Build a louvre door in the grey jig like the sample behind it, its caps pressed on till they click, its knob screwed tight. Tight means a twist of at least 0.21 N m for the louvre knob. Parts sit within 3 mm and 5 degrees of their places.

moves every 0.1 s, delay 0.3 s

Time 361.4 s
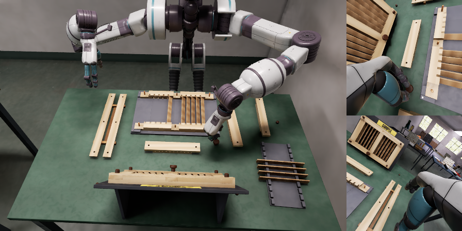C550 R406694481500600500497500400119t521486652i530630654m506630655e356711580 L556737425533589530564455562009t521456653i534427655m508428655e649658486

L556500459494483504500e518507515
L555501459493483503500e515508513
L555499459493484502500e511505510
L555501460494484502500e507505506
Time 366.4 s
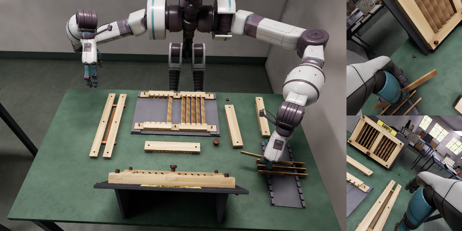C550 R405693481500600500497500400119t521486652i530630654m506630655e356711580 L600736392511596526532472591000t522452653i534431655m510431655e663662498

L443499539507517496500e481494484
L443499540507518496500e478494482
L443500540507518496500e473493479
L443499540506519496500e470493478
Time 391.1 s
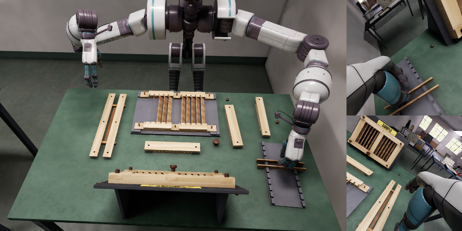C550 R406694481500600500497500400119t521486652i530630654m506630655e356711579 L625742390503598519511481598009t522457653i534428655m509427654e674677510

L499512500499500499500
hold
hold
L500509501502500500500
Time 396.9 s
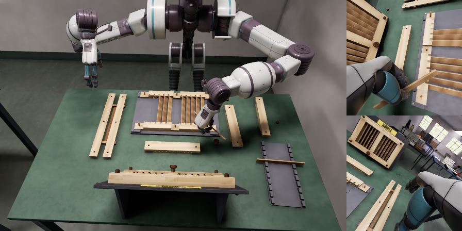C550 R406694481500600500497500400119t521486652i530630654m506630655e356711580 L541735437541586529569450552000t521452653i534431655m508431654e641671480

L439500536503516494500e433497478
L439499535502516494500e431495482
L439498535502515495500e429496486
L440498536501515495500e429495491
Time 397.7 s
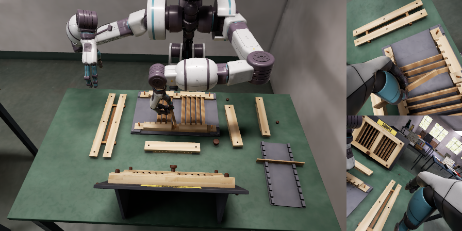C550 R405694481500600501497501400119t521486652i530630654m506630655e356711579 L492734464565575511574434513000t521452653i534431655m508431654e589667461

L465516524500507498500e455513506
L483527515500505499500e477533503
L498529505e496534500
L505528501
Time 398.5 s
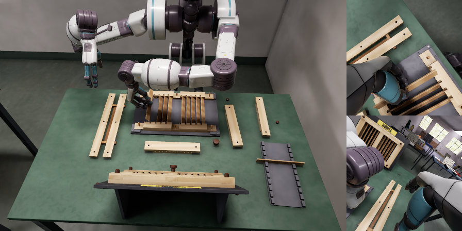C550 R406694481500600500497500400119t521486652i530630654m506630655e356711579 L465746481571570497570429497000t521452653i534431655m508431654e556678462

Lt501484495i498511496m500508497
L500501500498501500500
L500504502496501500500e498505501
L500505503495501500500e499511501
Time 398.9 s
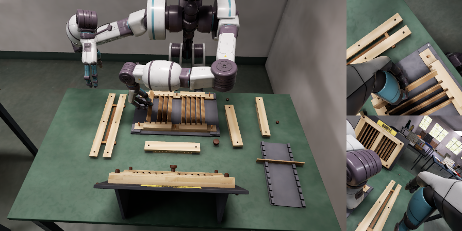C550 R405694481500600500497500400119t521486652i530630654m506630655e356711579 L466747481571570497570429497000t521452653i534431655m508431654e556679462

L501506502496501500500e500515501
L501505501e500514501
L500504500499500500500e501506500
L500503500499500500500e500502500
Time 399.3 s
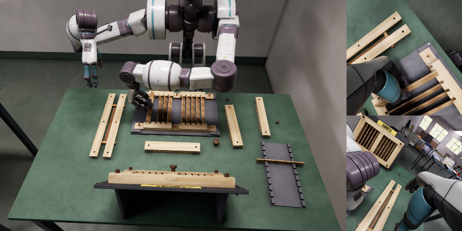C550 R405694481500600500497500400119t521486652i530630654m506630655e356711580 L466748481571570494570429500000t521452653i534432655m509430655e556681462

L501503501
L502502503499501500500
L503502504
L502501503500501500500
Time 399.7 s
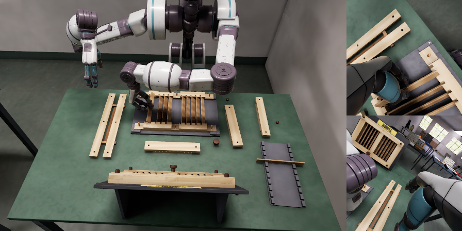C550 R406694481500600500497500400119t521486652i530630654m506630655e356711579 L466750481571570492570429501000t521452653i534432655m509430655e556684462

L501502501502500500500
L500502501503500500500
L500502501
L500502500502501500500t503483494m499508496
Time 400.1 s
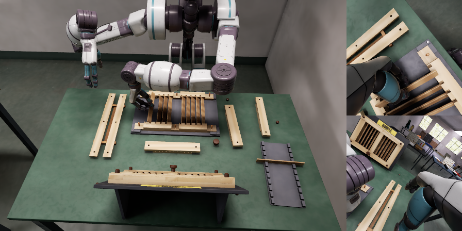C550 R405694481500600500497500400119t521486652i530630654m506630655e356711579 L467751482571570490570429501000t521452653i534432655m509431655e556684462

L501503500502500500500
L503504499502499500500
L505505499501498500500
L505505499
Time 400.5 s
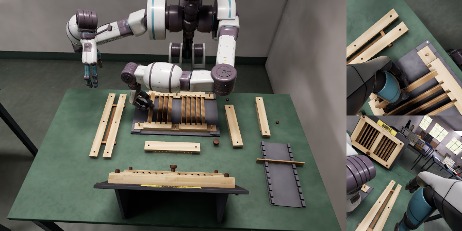C550 R405694481500600500497500400119t521486652i530630654m506630655e356711579 L467751482571570492570429499000t520452653i534432654m509431654e557686462

L503504500
hold
hold
L497498500
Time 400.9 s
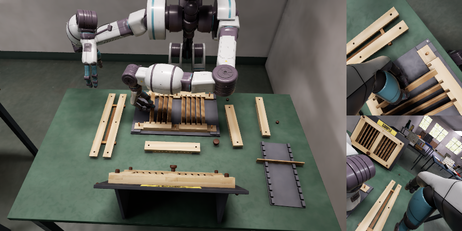C550 R405694481500600500497500400119t521486652i530630654m506630655e356711580 L468752482571570495570429499000t521452653i534433654m509431654e558687462

L493494501
L491490501
L492489501499501500500
L496489500496504503500
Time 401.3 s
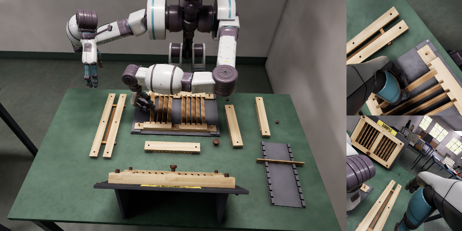C550 R406694481500600500497500400119t521486652i530630654m506630655e356711580 L468752482571570495570429499000t521452653i534433654m509431654e558687462

L500490500493506505500
L502493500494505504500
hold
L500500500
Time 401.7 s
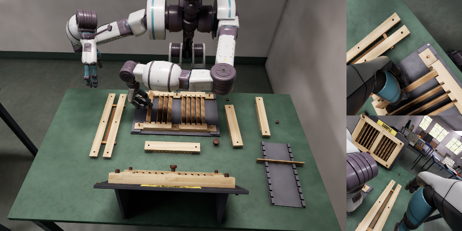C550 R405694481500600500497500400119t521486652i530630654m506630655e356711580 L465748482569572490572430499000t521452653i534433654m509431654e556685463

hold
hold
L501503499499499500500
L501506498499498500500
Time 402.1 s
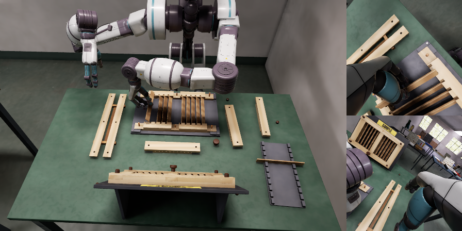C550 R405694481500600500497500400119t521486652i530630654m506630655e356711580 L465747481567573485573432499000t521452653i534433654m509431654e558683462

L502507499499498500500
L501506499499499500500t504483494i498509497m500508496e500499500
L500504500
L500503500499499500500
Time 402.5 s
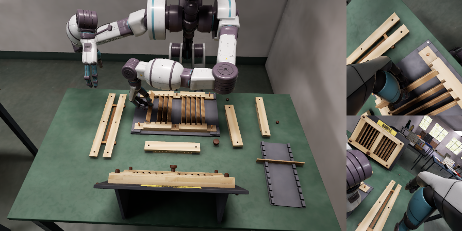C550 R406694481500600500497500400119t521486652i530630654m506630655e356711580 L466748481567572485573432501000t521452653i534433654m509431654e558683462

L501503501498500501500
L502503502498501501500
L502502503
L502501503500501500500
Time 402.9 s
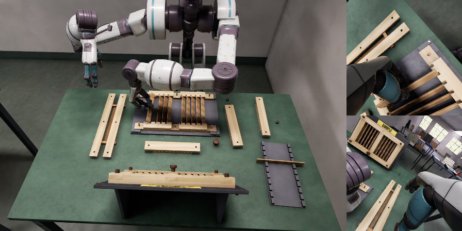C550 R405694481500600500497500400119t521486652i530630654m506630655e356711580 L466750481568572485573432503000t521452653i534433655m510431654e558683462

L501501502501500500500
L501502500502500500500
L500502499503500499500
L500502499
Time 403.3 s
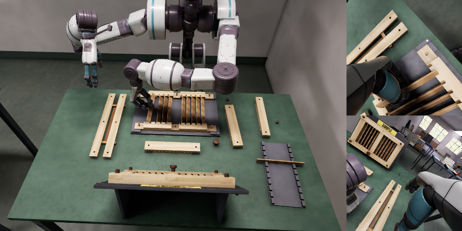C550 R405694481500600500497500400119t521486652i530630654m506630655e356711580 L467751482567573483574433503000t521452653i534433655m510431654e558683462

L500503499502500500500
L502503499502499500500
L504504498
L505505498501498500500
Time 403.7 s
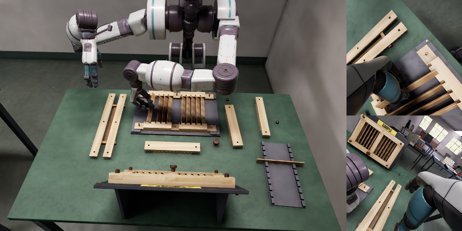C550 R405694481500600500497500400119t521486652i530630654m506630655e356711580 L467752482567572485573432501000t521453653i534433655m510431654e558684462

hold
hold
hold
Lt503487495i498507497m499506497
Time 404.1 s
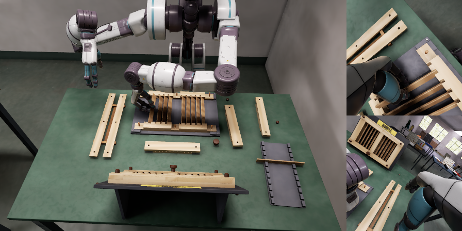C550 R405694481500600500497500400119t521486652i530630654m506630655e356711580 L468753481568573488573432501000t521453653i534433655m510432654e560686462

Lt501495499i499502499m500502499
Lt500501500i500499500m500499500
hold
Li500499500m500499500
Lt500501500i500499500m500499500
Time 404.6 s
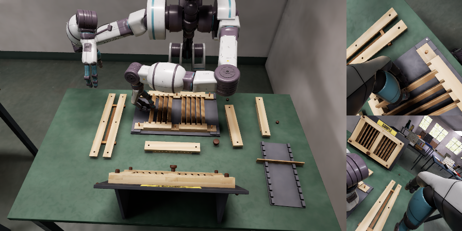C550 R405694481500600500497500400119t521486652i530630654m506630655e356711580 L468753482567573489573432501002t521454653i534432655m510431654e561686462

Lt500503500i500497500m500497500
hold
Lm500499500
Lt501500500i500498500
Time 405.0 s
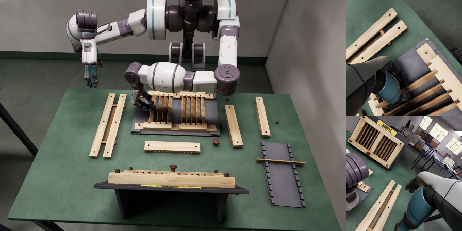C550 R405694481500600500497500400119t521486652i530630654m506630655e356711580 L468753482567573488573432501005t521455654i534431655m510429654e561686462

L499499500t500499500
L493493501
L486484501
L484475501500499500500
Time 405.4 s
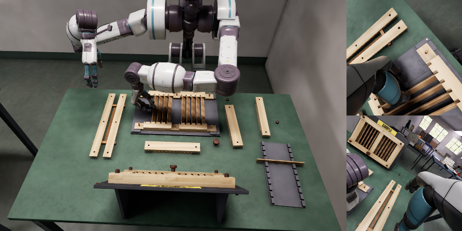C550 R405694481500600500497500400119t521486652i530630654m506630655e356711580 L468753482567573488573432501010t521457654i534428655m510428654e561686462

L490469498500497501500e493482500
L511471489500495502500
L534476478500492503500
L552486470501489504500
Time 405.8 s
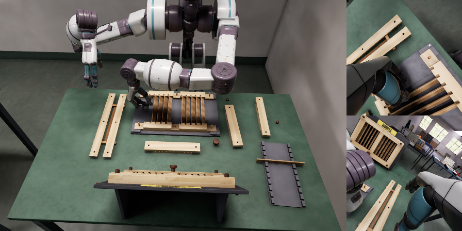C550 R405694481500600500497500400119t521486652i530630654m506630655e356711580 L463746482568573489573432501009t521457654i534427655m510428654e557684462

L559494467501488505500e572501496
L560499466501487505500e573503501
L560500467500486504500e572502505
L560500467500485504500e572504510
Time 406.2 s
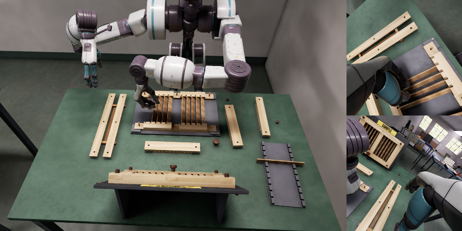C550 R405694481500600500497500400119t521486652i530630654m506630655e356712580 L477738473564576497576436510009t521457654i534427655m510428654e570679461

L560500467500484505500e571505514
L560498466499484506500e569503518
L561500467499483506500e567503522
L560499468498483506500e563503525
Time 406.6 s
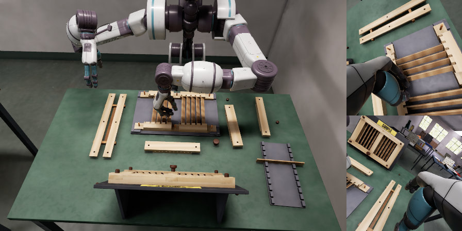C550 R405694481500600500497500400119t521486652i530630654m506630655e357712580 L501738461558581509577442525009t521457654i534427655m510428654e600681463

L560499468498482505500e561503528
L561500468497482505500e556503530
L561499467497482505500e553503532
L561499467496482506500e549501533
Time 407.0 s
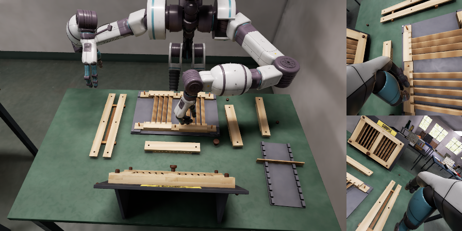C550 R406694481500600500497500400119t521486652i530630654m506630655e357712580 L525738449547586520574449545009t521457654i534427655m510428654e628682472

L561500468496482505500e546501534
L561500469496482505500e540500533
L560499469495483505500e535500532
L561500469495483504500e533500532
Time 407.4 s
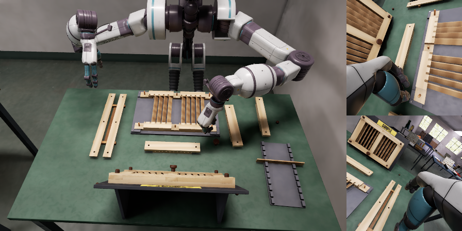C550 R405694481500600500497500400119t521486652i530630654m506630655e357712580 L550738436534590527563457565009t521457654i534427655m510428654e649683485

L561499469495483504500e529499530
L560499469495483503500
L560499469494484503500
L560500470494485503500
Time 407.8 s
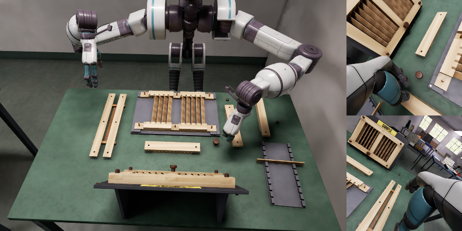C550 R405694481500600500497500400119t521486652i530630654m506630655e356712580 L574738424521594528548465581009t521457654i534427655m510428654e664683499

L560501470495486502500e516499521
L560500470495487502500e512496516
L559500469495488501500
L555505471495489501500
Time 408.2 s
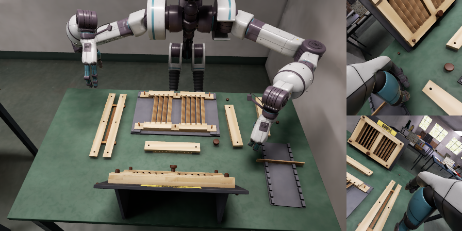C550 R405694481500600500497500400119t521486652i530630654m506630655e356711579 L598738412510596525530473592009t521457654i534427655m510428654e673684510

L548512475496491500500
L533521483497493500500
L518527491498495500500
L506530496e501505503
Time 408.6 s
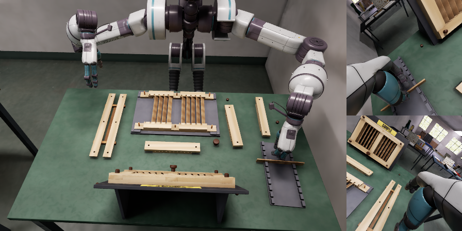C550 R405694481500600500497500400119t521486652i530630654m506630655e356711579 L621739400504598521515479597009t521457654i534427655m510428654e677684515

L501527499e500505501
L498516500
L498507501499500500500
L499500500
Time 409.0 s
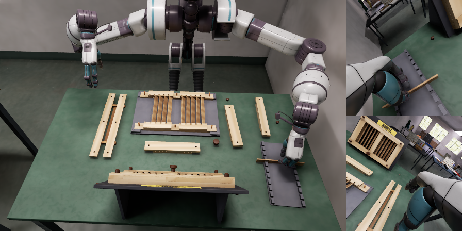C550 R405694481500600500497500400119t521486652i530630654m506630655e356711579 L628749397503598519509481598009t521457654i534427655m510428654e677687517

hold
hold
L501505500501500500500
L501511500
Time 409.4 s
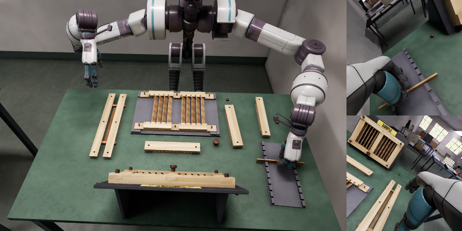C550 R405694481500600500497500400119t521486652i530630654m506630655e356711579 L628752397503598518509482598009t521457654i534427655m510428654e678688517

L501514500502500500500
L500512500
L500507499501500500500
hold
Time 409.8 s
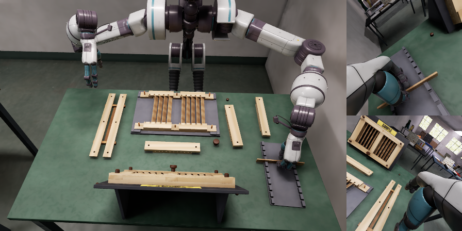C550 R405694481500600500497500400119t521486652i530630654m506630655e356711579 L628755397503598519509481598009t521457654i534427655m510428654e677688517

hold
hold
Lt500495500i499504500m499503500
Lt500494500i499506500m499505500
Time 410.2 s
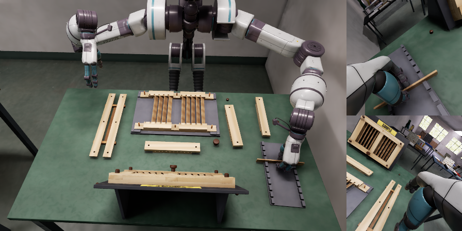C550 R405694481500600500497500400119t521486652i530630654m506630655e356711579 L628757397503598521509479597009t521457654i534427655m510428654e676690516

Lt500494500i500506500
Lt500498500i500503500m500501500
Lt501492497i499504498m500502498
Lt502485494i498506497m500505497
Lt502480493i498509496m499508496
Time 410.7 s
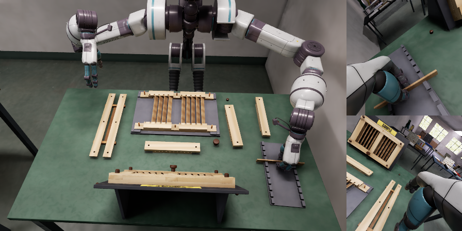C550 R405694481500600500497500400119t521486652i530630654m506630655e356711579 L628757397503598520509479597003t521454654i534431655m509431655e677689516

Lt502482493
hold
Lt502483494
hold
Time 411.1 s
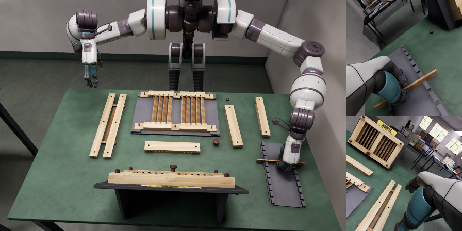C550 R405694481500600500497500400119t521486652i530630654m506630655e356711579 L628757397503598520509479597000t521452653i534431655m509431654e677689516

hold
L500491500
L500482500
L500473500
L498470502501502500500
L488463506502505500500e499486496
L475461511503507499500e497486494
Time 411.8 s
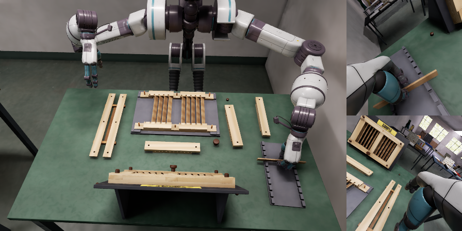C550 R405694481500600500497500400119t521486652i530630654m506630655e356711579 L628753397503598520509480597000t521452653i534431655m508431654e677689516

L457471519504510499500e494489490
L444487527505511499500e492495488
L438498531506513499500e490500486
L437499531506513499500e487499482
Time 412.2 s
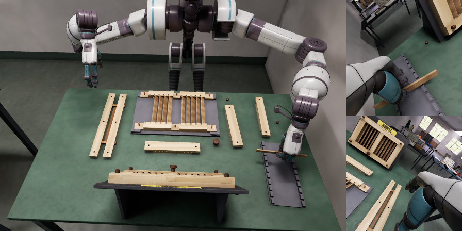C550 R406694481500600500497500400119t521486652i530630654m506630655e356711579 L622738400505597522515477596000t521452653i534431655m508431654e677684515

L436499530506515498500
L436499531506515498500
L435499531506516498500
L435500532507517497500e474498471
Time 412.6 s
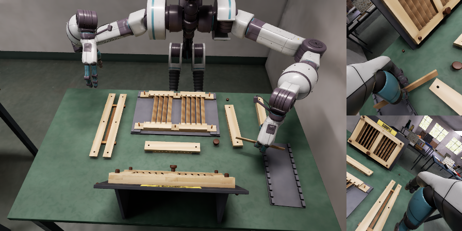C550 R406694481500600500497500400119t521486652i530630654m506630655e356711580 L598737412511595528532470590000t521452653i534431655m508431654e673683510

L435500531507518496500
L436499531506518496500
L435500531506518496500
L436499532506518496500e457498466
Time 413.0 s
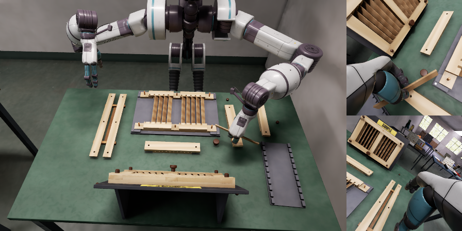C550 R406694481500600500497500400119t521486652i530630654m506630655e356711579 L572736424522592531550462578000t521452653i534431655m508431654e665683500

L435499532506518495500e452495465
L436499532505518495500e448494466
L436500532504518494500
L436499532504518495500
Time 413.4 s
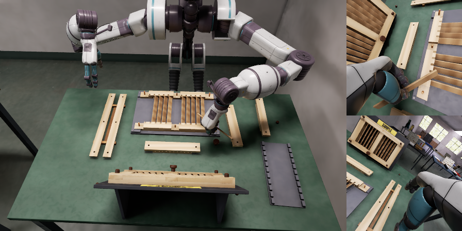C550 R406694481500600500497500400119t521486652i530630654m506630655e356711579 L547735436536588531565453560000t521452653i534431655m508431654e650683486

L436499533504517495500
L437499533503517494500e434497476
L436499533502517494500e430493479
L436499533502516494500e427492483
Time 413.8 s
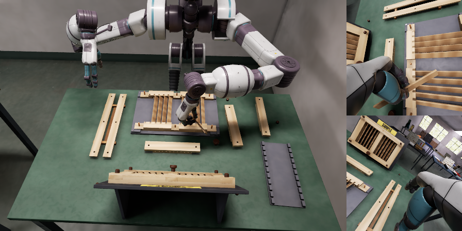C550 R405694481500600500496500400119t521486652i530630654m506630655e356711579 L522735449550583525573444539000t521452653i534431655m508431654e628681472

L437499534502515495500e426495488
L437499534502514495500e426496493
L438500533501513496500e424496498
L438500533500513496500e426497502
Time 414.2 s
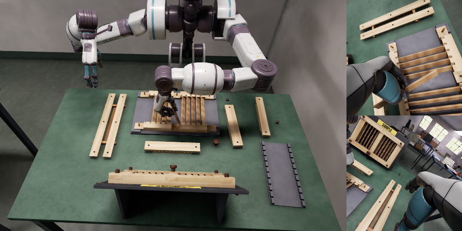C550 R405694481500600501496500400119t521486652i530630654m506630655e356711579 L496734461562577515575436519000t521452653i534431655m508431654e599680463

L440501533500512497500e427489507
L445507531500510497500e433490510
L462515522500507498500
L480527514500505499500
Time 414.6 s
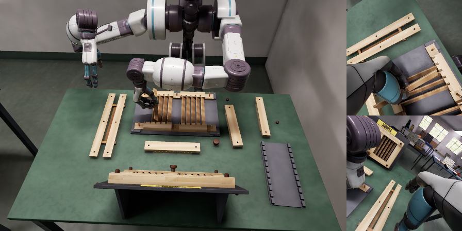C550 R406694481500600501497501400119t521486652i530630654m506630655e356711579 L471734473569573504573431505000t521452653i534431655m508431654e569678461

L497530505
L504527501
L506517499
hold
